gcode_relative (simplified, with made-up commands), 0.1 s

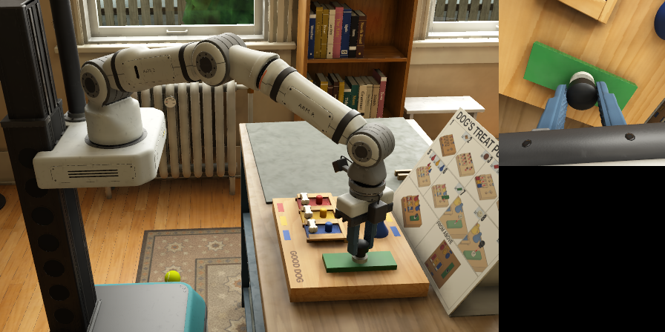R 612 -466 85, 0 0 -100, 85 53 0, 33. Base. Camera 364 -1428 751, 2 89 -45, 100 -2 0

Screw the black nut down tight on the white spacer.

G91 G1 X0.0 Y0.0 Z0.0 A-0.1 B0.1 C-12.2 S0.0
